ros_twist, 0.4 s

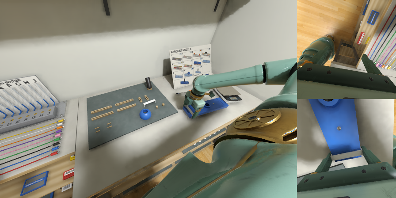R 318 -493 33, 1 0 -100, -94 34 0, 87. L 408 355 161, 1 0 -100, 99 -15 1, 100. Base. Head -37 44. Camera 154 -49 521, 57 -43 -70, -60 -80 0

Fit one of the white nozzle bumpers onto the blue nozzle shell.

right_twist: {linear: {x: -0.002, y: 0.000, z: -0.018}, angular: {x: 0.00, y: 0.00, z: 0.00}}
right_gripper: {position: 0.077}
left_twist: {linear: {x: 0.000, y: 0.000, z: 0.000}, angular: {x: 0.00, y: 0.00, z: 0.00}}
left_gripper: {position: 0.100}
cmd_vel: {linear: {x: 0.000, y: 0.000}, angular: {z: 0.000}}
head: {pan: 0.00, tilt: 0.00}
